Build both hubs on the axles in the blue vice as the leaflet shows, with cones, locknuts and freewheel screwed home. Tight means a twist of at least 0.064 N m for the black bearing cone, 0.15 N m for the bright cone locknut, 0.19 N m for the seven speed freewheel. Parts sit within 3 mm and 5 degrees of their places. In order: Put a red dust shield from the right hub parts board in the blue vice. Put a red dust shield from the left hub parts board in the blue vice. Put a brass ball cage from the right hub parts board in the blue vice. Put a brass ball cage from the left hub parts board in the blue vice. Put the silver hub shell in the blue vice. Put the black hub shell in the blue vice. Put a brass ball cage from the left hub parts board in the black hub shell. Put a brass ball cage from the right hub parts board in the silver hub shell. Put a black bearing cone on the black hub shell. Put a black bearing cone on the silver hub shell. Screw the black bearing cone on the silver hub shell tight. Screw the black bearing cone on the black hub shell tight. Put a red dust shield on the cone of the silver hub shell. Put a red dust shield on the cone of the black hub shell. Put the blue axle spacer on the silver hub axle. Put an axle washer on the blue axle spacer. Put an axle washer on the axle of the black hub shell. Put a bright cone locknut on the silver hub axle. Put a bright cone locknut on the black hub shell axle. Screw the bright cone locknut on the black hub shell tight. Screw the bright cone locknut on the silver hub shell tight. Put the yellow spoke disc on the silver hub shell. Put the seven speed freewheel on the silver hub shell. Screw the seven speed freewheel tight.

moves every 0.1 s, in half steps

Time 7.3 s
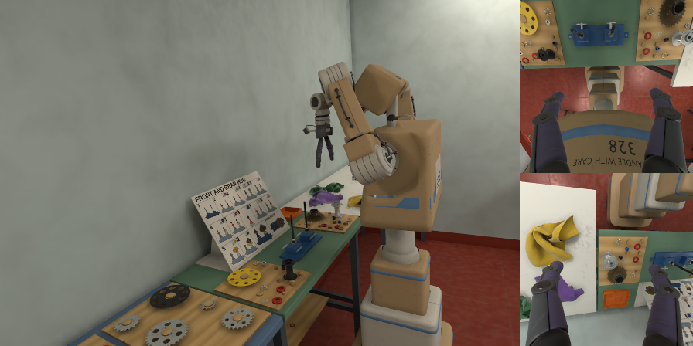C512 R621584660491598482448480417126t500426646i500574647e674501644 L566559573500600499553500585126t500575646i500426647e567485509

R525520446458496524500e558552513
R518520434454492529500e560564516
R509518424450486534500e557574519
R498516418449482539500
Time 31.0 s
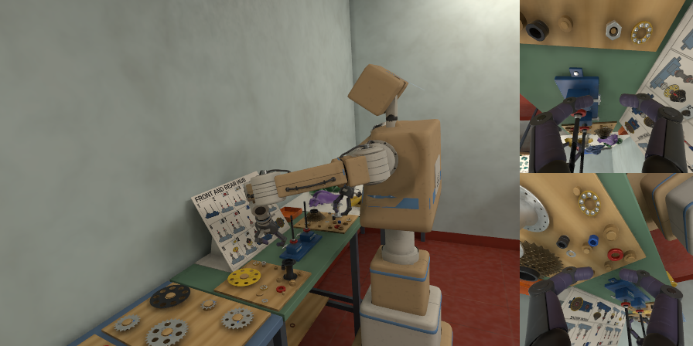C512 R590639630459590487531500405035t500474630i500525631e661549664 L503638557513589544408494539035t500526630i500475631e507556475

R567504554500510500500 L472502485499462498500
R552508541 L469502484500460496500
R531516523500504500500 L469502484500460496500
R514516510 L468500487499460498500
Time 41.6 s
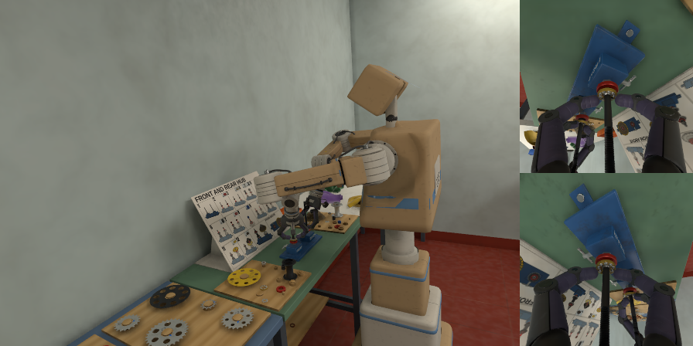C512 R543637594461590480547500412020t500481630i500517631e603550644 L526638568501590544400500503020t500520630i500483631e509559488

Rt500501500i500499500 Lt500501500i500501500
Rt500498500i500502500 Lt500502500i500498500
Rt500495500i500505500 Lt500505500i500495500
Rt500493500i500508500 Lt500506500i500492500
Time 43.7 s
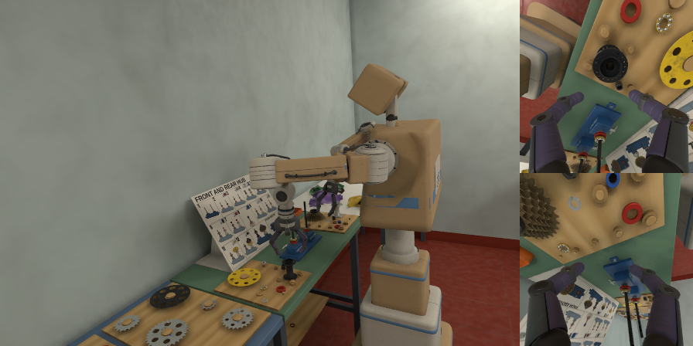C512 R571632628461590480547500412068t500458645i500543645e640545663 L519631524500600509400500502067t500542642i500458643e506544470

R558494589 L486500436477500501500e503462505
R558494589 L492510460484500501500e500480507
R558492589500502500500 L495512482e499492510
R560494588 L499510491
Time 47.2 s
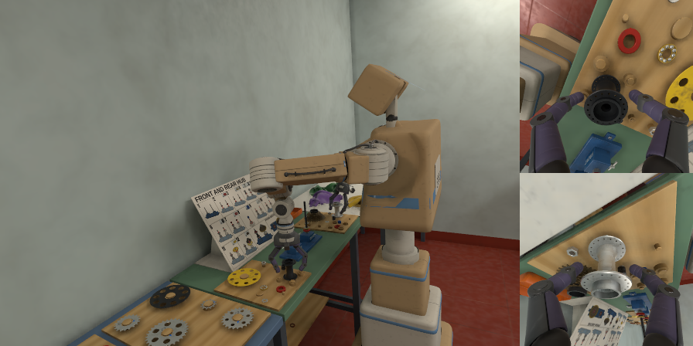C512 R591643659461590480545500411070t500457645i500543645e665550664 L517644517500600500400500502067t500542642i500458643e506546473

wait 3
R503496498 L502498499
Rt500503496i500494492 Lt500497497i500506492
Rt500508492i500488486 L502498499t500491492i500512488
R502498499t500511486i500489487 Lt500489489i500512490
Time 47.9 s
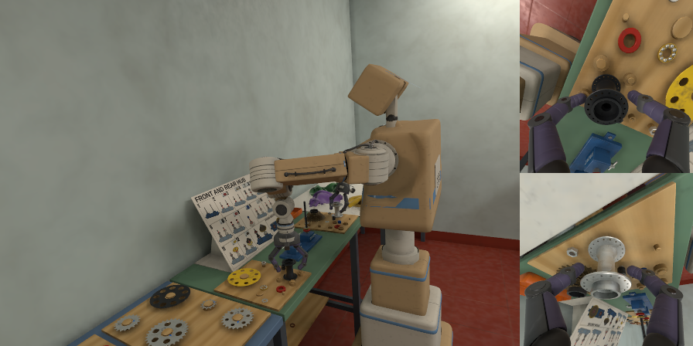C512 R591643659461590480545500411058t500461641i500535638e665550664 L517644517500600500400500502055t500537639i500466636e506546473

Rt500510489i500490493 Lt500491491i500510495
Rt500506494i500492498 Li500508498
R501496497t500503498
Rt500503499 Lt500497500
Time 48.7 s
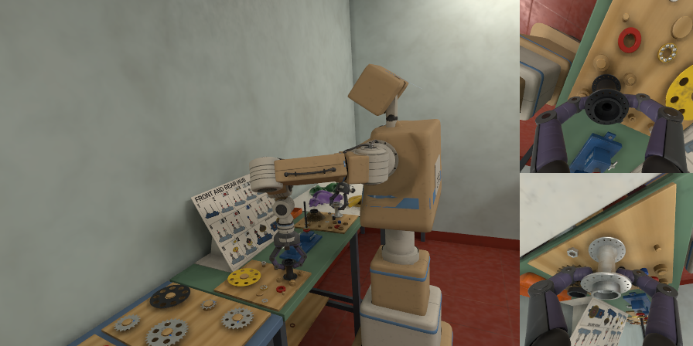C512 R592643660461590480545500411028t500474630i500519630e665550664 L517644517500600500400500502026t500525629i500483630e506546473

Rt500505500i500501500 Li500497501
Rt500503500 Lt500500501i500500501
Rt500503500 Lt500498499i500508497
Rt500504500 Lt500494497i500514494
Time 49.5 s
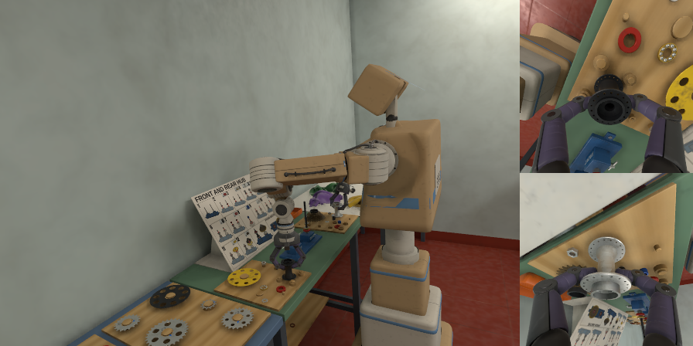C512 R592643660461590480545500411020t500481629i500517630e665550664 L517644517500600500400500502019t500522630i500486630e506546473

Ri500488494 Li500514493
Rt500509496i500487494
hold
hold
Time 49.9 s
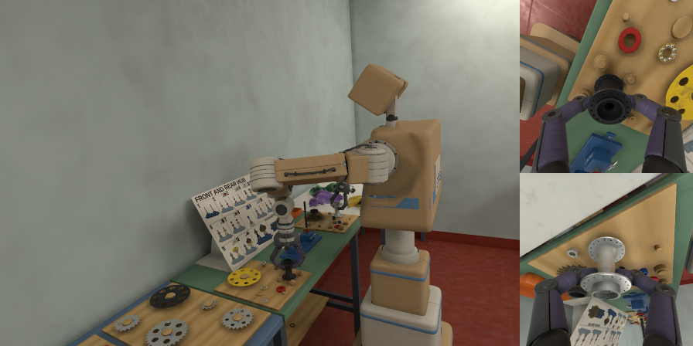C512 R592643660461590480545500411019t500482629i500517630e665550664 L517644517500600500400500502019t500522630i500486630e506546473

R501486497 L501490497
R501474497 L501478497
R500456496 L502462499
R496442490 L502448503
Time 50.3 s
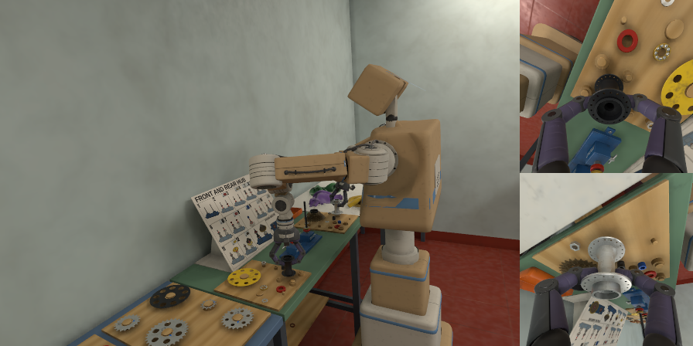C512 R591639660461590480545500411019t500482629i500517630e667549663 L517640517500600500400500502019t500522630i500486631e506544472

R479434466 L506434525
R459434443 L511428547
R446438425499498498500e450468508 L515426569e514438567
R442440419e438464506 L515428576e522432576
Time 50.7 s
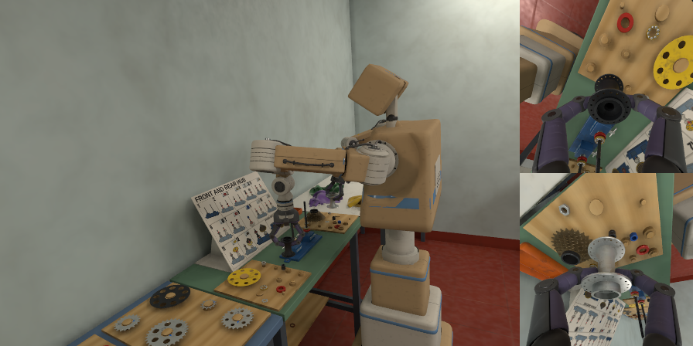C512 R583625648461590480546500411019t500482629i500517630e663544664 L519625528500600500400500502019t500522630i500486631e508534479

R443440418500498500500e433466502 L517430579e526440571
R442440416e429468500 L518430581500502500500e530452571
R441440414e420464494 L518428581e540444571
R441440414 L517426579e545444568
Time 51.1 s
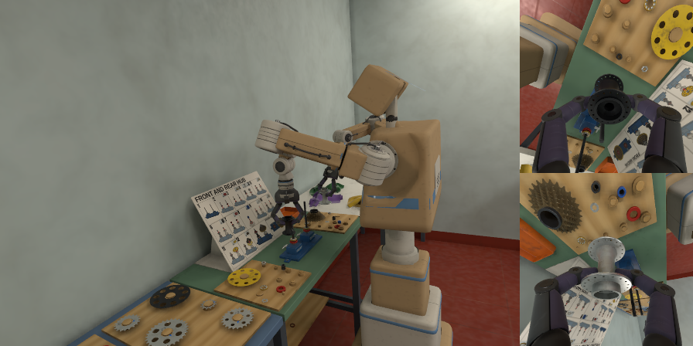C512 R572615633461590480546501411019t500482629i500517630e649537664 L522612543500600499400500503019t500522630i500486631e514522494

R443440413 L517428579e548454564
R442440416i500486492 L516434578502502499500e552460564
R441442414 L515448573e556466562
R441440414498498501500 L512466564
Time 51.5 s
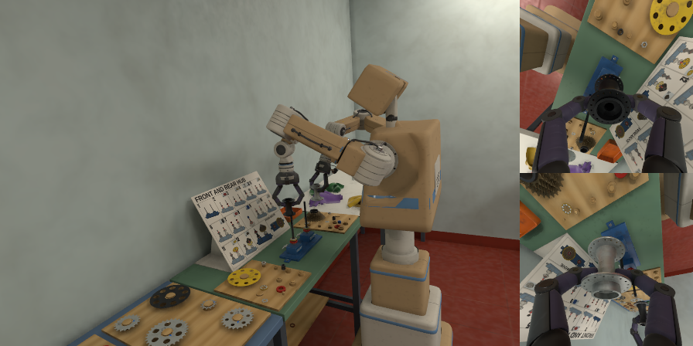C512 R559602614461590480546500411019t500482629i500517630e632528658 L525599561500600499400500504019t500522630i500486631e525513507

R441440414 L508492542
R443442418 L503510524
R446454423 L501512509
R451470434 L501506502
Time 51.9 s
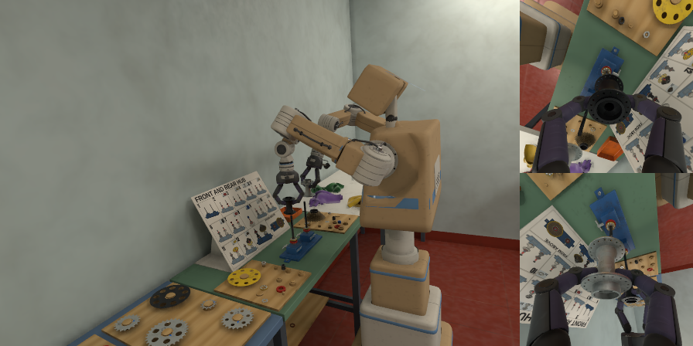C512 R547592598462590479547500412019t500482629i500517630e616520648 L526600567500600500400500504019t500522630i500486631e529514513

R464494454
R478512476
R489514490
R496508498t500507497
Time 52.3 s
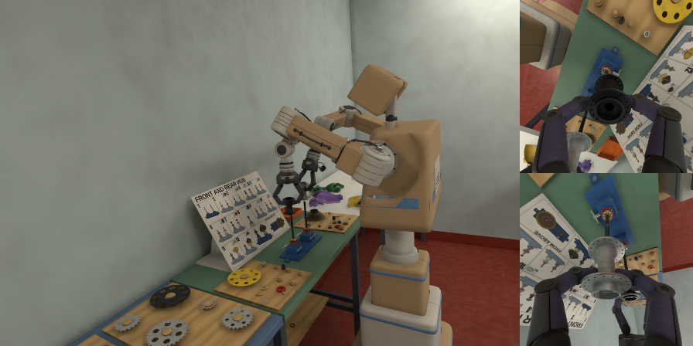C512 R542594594462590479547500412019t500482629i500517630e609521643 L526601567500600500400500504019t500522630i500486631e529514514

Li500515491
hold
R502496496
hold
L502498499
hold
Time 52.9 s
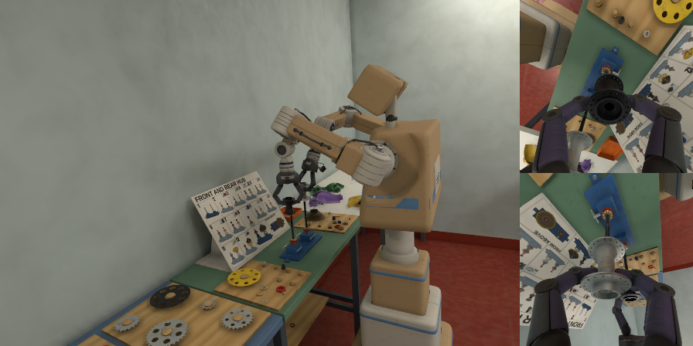C512 R542595594461590479547500412019t500482630i500517630e609521643 L526601567500600500400500504018t500522630i500486631e529514514

hold
hold
R503506498 L507504496
R503514498 L510512496499500498500
R502518496 L508516497
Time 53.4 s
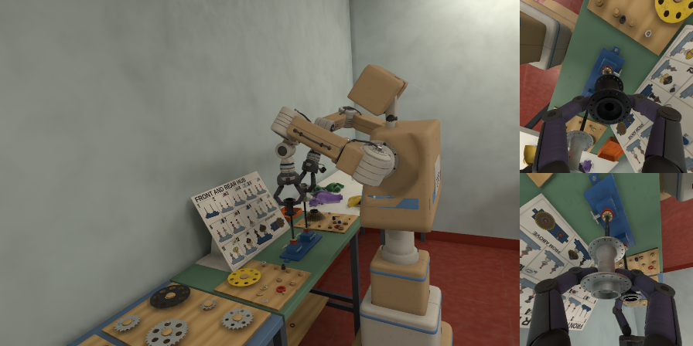C512 R543596594461590479547500412019t500482630i500517630e609522644 L527602567500600500400500504018t500522630i500486631e528515514

R501514497 L503516498
R501510497 L502512496
R503506498 L502506496
hold
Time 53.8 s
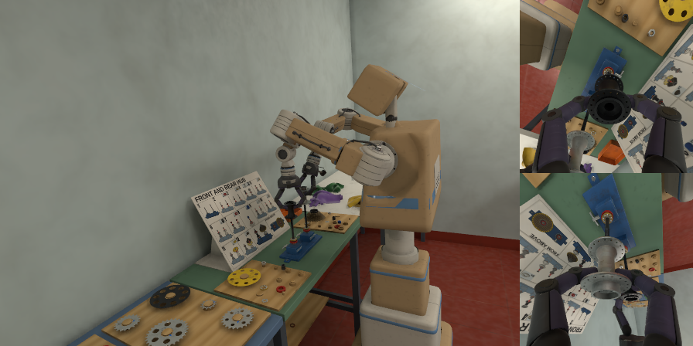C512 R542599594461590479547500412019t500482630i500517630e608524644 L527605567501600499400501504018t500522630i500486631e528517515

hold
hold
R501506497e496500498 L501508497
R501520497 L501522497
R501538497 L502538496
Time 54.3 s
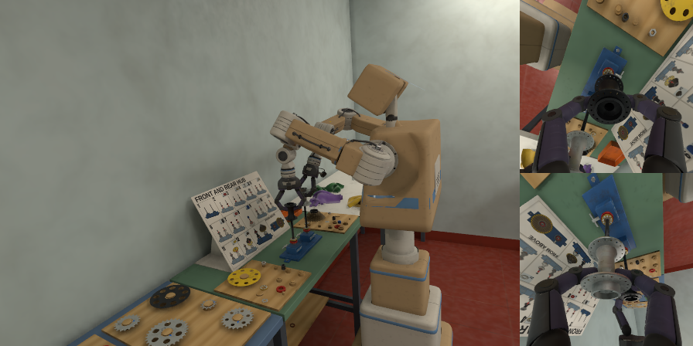C512 R542602594461590479547500412019t500482630i500517630e608524644 L527608567501600499400501504018t500522630i500486631e527518515

R502548499 L502546499
R502546499 L502542499
R503538498500500500500 L501534497
R503536498 L502538496
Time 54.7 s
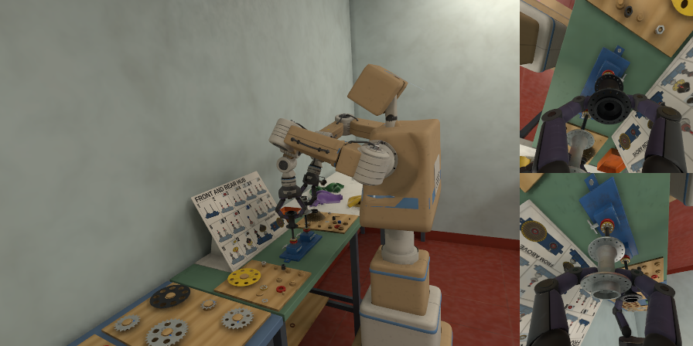C512 R542612594462590479547500412019t500482630i500517630e606531644 L527617567501600499400501504018t500522630i500486631e526524517

R503536498 L502546496
R502546499 L502542496
R502552499 L501534497
R501544497 L501524497
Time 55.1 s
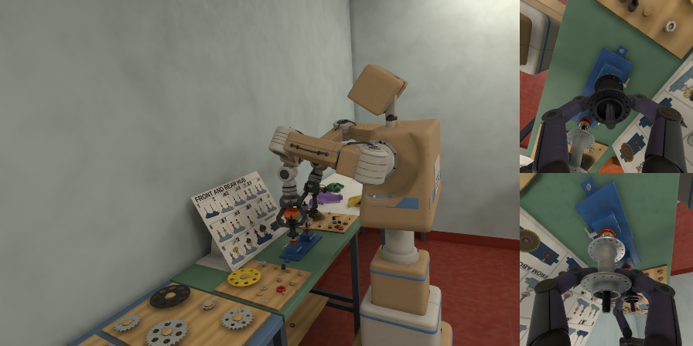C512 R542622594462590479547499412019t500482630i500517630e604538645 L527626567501600499400501504018t500522630i500486631e525530518

R503532498 L503516498
R503520498e496512498 L503508498
R502512499
R501506497 L501498497
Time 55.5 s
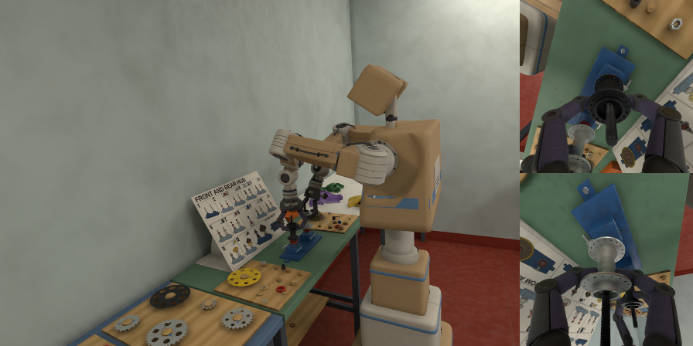C512 R543627594462590479547500412019t500482630i500517630e603541645 L527629567501600499400501504018t500522630i500486631e525532519

R501502497
hold
hold
hold
R503500498 L501502497
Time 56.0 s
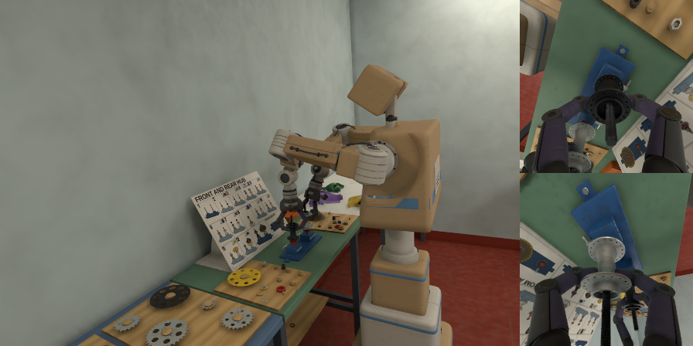C512 R542628594462590479547500412019t500482630i500517630e603542644 L527629567501600499400501504018t500522630i500486631e525532519

R502504499t500505498i500489494 L501504497t500493497i500512493
Rt500502499i500496498 L503502498t500498499i500504498
R501498497t500499500i500501500 Lt500501500i500499500
Rt500497500i500503500 Lt500503500i500497500
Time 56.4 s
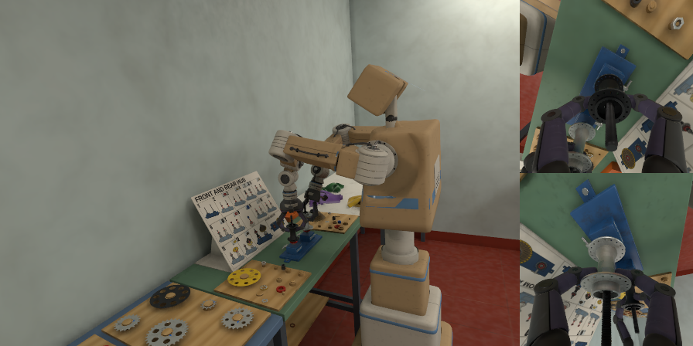C512 R542629594462590479547500412020t500481630i500518630e603543644 L527630567501600499400501504020t500522630i500486631e525533519

Rt500495500i500505500 L501498497t500505500i500495500
Rt500490501i500510500 L501498497t500511499i500485499
Rt500493500i500508500 Lt500507500i500488500
Lt500501500
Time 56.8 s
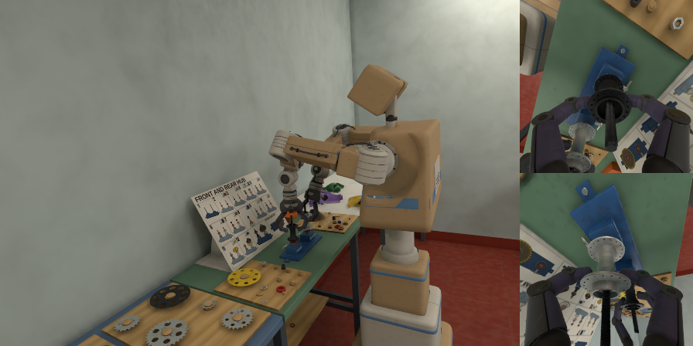C512 R542629594462590479547500412038t500472630i500526631e603543644 L527630567501600499400501504041t500532630i500474631e525533519

Lt500497500i500498500
Lt500497500
hold
hold
R503498498 L501498494
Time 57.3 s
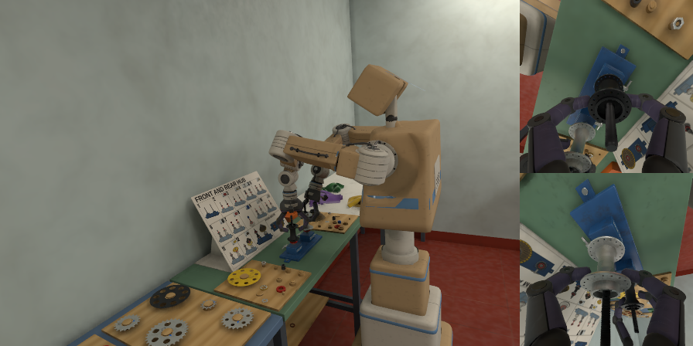C512 R542629594462590479547500412040t500471630i500528630e603543644 L527630567501600499400501504040t500529630i500472631e525533519

R512498504 L501498487
R524498511t500501500 L500496474t500499500
R538498523502498499500t500504499i500496499 L497496454t500497499i500505498e477488467
R546500532502492499500t500503500i500497500 L492500434t500497500i500502500e467490452
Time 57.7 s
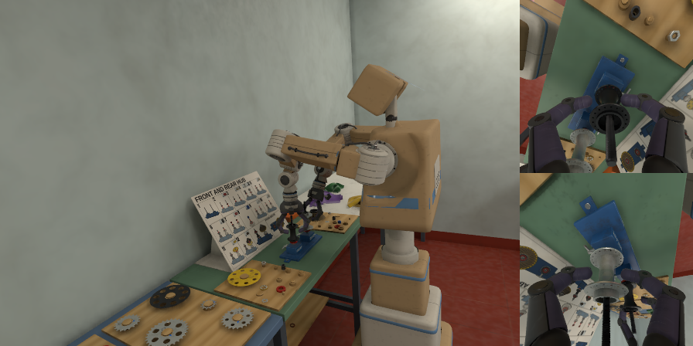C512 R548629597462590479548500412036t500473629i500527630e607542647 L527630560501600500400501504036t500527630i500474630e522532515

R533502538505480497500t500503499i500495498 L476506421500496500500t500497499i500505498e461494437
R516506540511470495500t500499500i500500501 L459512412500490500500t500501501i500500501e459500427
R501506539513466494500t500502500i500496499 L448514410500488500500t500498499i500505499
R500508540513464494500t500499501i500501501 L444516408500488500500t500500501i500498501
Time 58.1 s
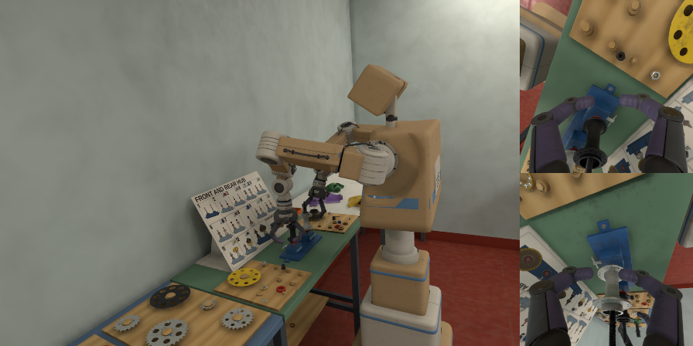C512 R551631606469593478565504424032t500475629i500523630e611541651 L518633543500600500400500497031t500525629i500477630e514531500

R498506542513464494500 L445514409500490500500i500498501
R500508540513464494500 L446514411500490500500
R500508540513462494500 L446514411498490501500e479520418
R500506540514464496500 L447516413498490501500e484528418
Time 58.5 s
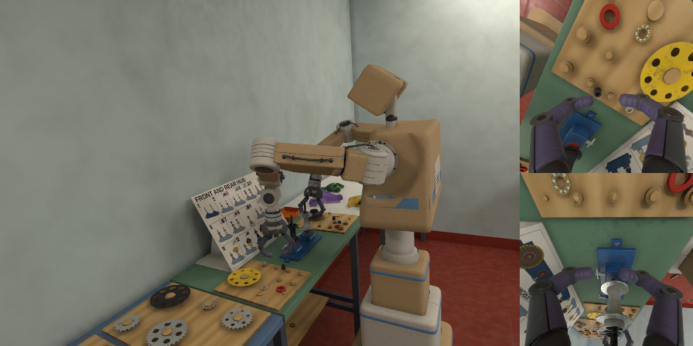C512 R551633613478595479581506442034t500474630i500525630e610539650 L508636527500600500400500491034t500526630i500475631e508534482

R498506542514464496500 L447516413498488501500e489530419
R501508542513464494500 L447516413498488501500e495526425
R500508540513464494500 L455512425498490501500e499522434
R499506543514464496500 L462512436500492500500e502528447
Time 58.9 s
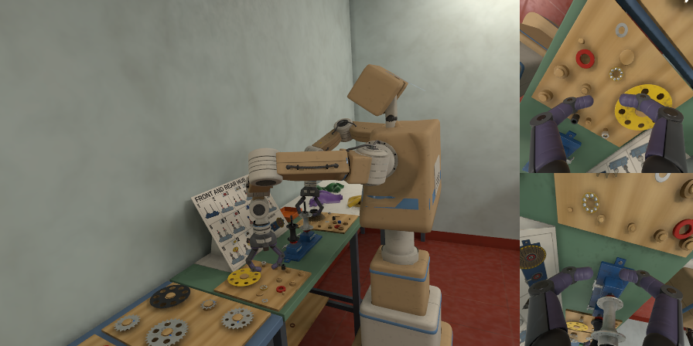C512 R550635623487598484595507469035t500474630i500525630e606537647 L496640508500600500402500483034t500526630i500475631e507539466

R499506543514464496500e479506482 L476516458
R501508542514464496500 L488518477499498503500
R501510542513462494500e477516482 L498512494
R501506542513464494500e477518482 L503502501
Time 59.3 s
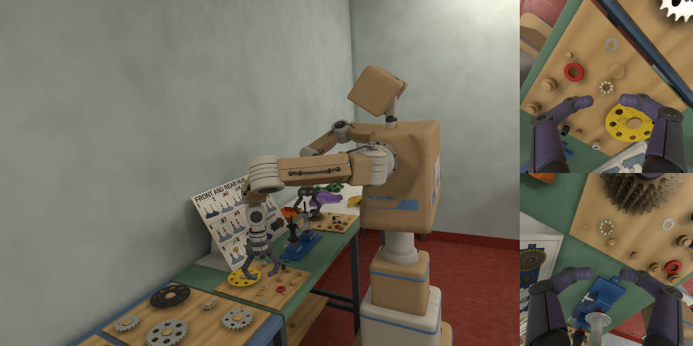C512 R550637632494599490600506495035t500474630i500525630e603538643 L493643504500600500402500481034t500526630i500475631e507543460

R502510541513464494500e477520482 L503500501
R502510541514464496500e479518482
R501508535514466496500e480520480
R501508528511472495500e479520482
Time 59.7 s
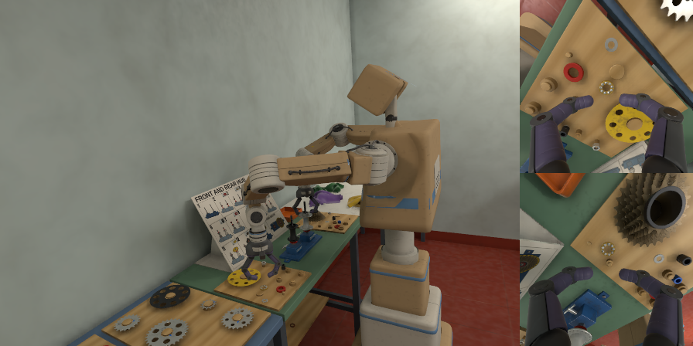C512 R549640640499600498598501520035t500474630i500525630e599542640 L493643504500600500402500481034t500526630i500475631e507543461

R503512519508482497500e486520485
R503516512504490500500e492524491
R503510508 L503494501500500500500
R506510501 L504500500
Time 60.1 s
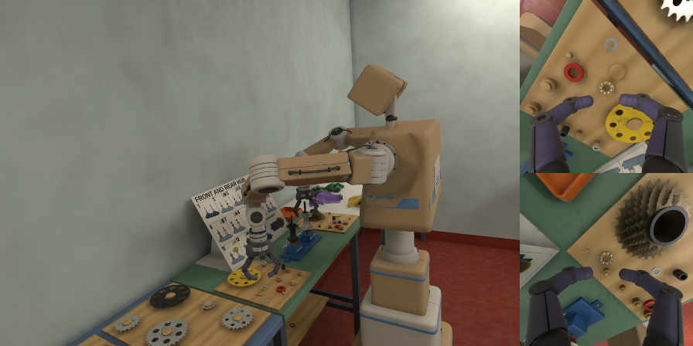C512 R549643643500600500596500527035t500474630i500525630e598546639 L493643504500600500402500481034t500526630i500475631e507543461

R503500501
hold
R504498500
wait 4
R506498501 L504496502
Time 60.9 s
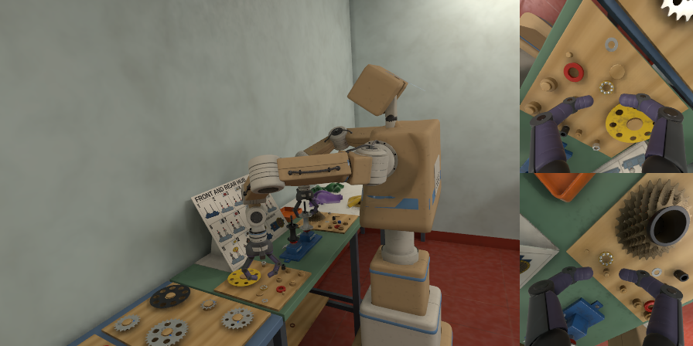C512 R550643643500600500596500526035t500474630i500525630e598546639 L493643504500600500402500481034t500526630i500475631e507543461

hold
R506498501
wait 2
L503496501
R503502501 L503500501
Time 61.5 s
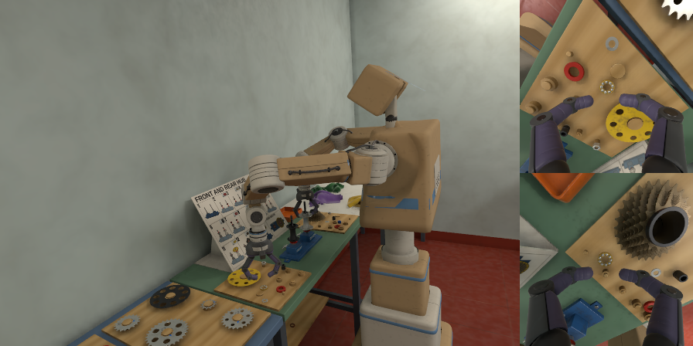C512 R550643643500600500596500526035t500474630i500525630e598546639 L493643504500600500402500481034t500526630i500475631e507543461

R503510501 L503508501
R502520499 L502520499
R502528499 L502528499
R503532501 L502530499
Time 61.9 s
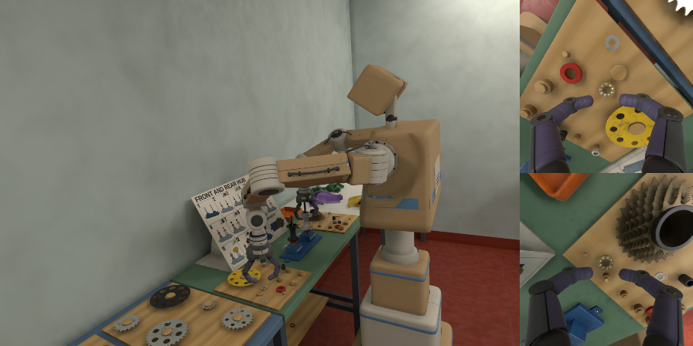C512 R550647643500600500596500526035t500474630i500525630e597549638 L493647504500600500402500481034t500526630i500475631e507545462

R503526501 L503526501
R503520501 L503520501
R503516501 L502516499e499526506
R504512500 L502510499
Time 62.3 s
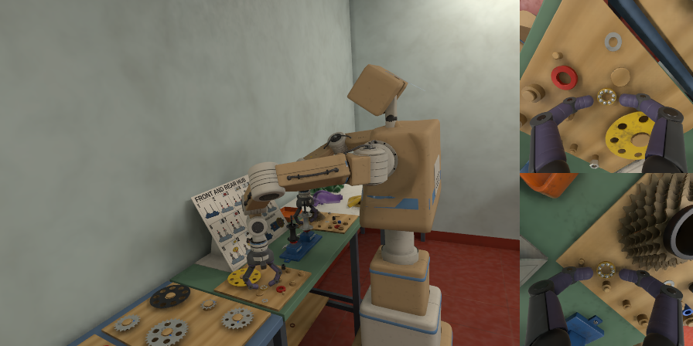C512 R549652644500600500596500526035t500474630i500525630e596553637 L493652504500600500402500481034t500526630i500475631e507549463

L504504500
hold
Lt500501500
hold
R502498499t500506500i500496500 Lt500495500i500505501
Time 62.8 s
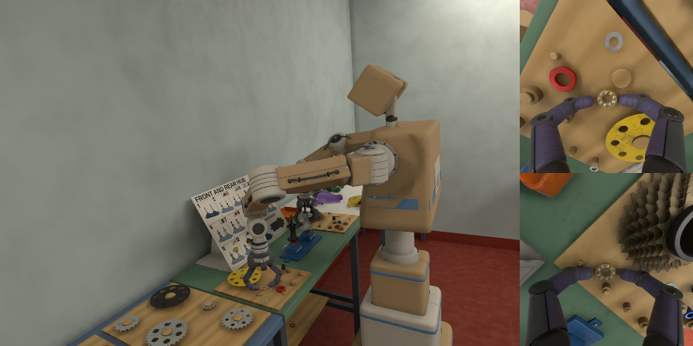C512 R549653644500600500596500526034t500474630i500525630e596554637 L493653504500600500402500481034t500526630i500475630e507550463

hold
R502498499i500495500 L502498499
R502498499i500496500 Lt500498500i500505500
Rt500497500i500500501 Lt500502500i500501500
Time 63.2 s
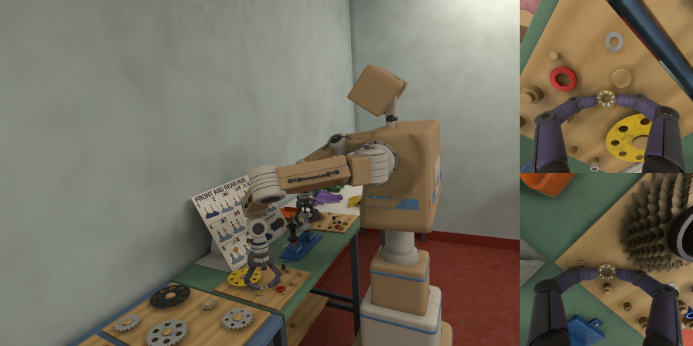C512 R549653643500600500596500526025t500479630i500521630e596554636 L493653504500600500402500481025t500521630i500480631e507550463

Rt500500499i500496498 Lt500500499i500504498
Rt500503498i500492497 Lt500497497i500508496
Rt500506497i500490495 Lt500494497i500510495
Ri500492496 Li500508497
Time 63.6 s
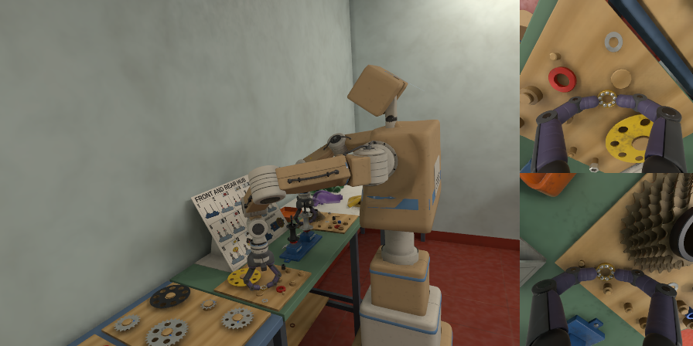C512 R549654643500600500596500526022t500479629i500518629e596554636 L493654504500600500402500481022t500521629i500482629e507550463

Rt500507498i500491497 Lt500493498i500509497
hold
Ri500490497 Li500510496
Rt500507497
R504494500i500489495 L503492501
